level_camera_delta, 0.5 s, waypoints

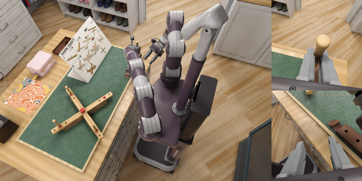R 53 1063 887, -65 58 -50, -61 1 80, 46. L -25 1095 1046, 25 59 77, 95 0 -31, 14. Base. Camera 1214, -3 86 51, 100 3 0

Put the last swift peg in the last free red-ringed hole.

R500500500 L420480339500500500487 B500500500
